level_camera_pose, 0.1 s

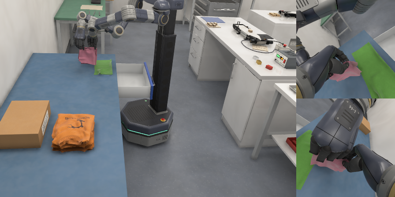R -450 771 1968, -1 100 0, 5 0 -100, 0, tips 17 46 122, 23 58 126, 4 54 125, -13 50 122, -27 52 109. L -354 770 1974, 0 100 0, 19 0 -98, 0, tips 16 -45 121, 20 -59 125, 4 -57 125, -13 -53 122, -28 -55 109. Base. Camera 1727, 4 52 85, 100 -7 0
R388693742499600500505500400000t500500500i500500500m500500500r500500500l500500500 L411692744500600500519500402000t500500500i500500500m500500500r500500500l500500500 B500500500

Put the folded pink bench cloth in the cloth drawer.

R391690743500600500505500400000t502519491i497481492m501495497l500499500 L415690744500600500518500402000t503481491i499515494m501506497r500499500
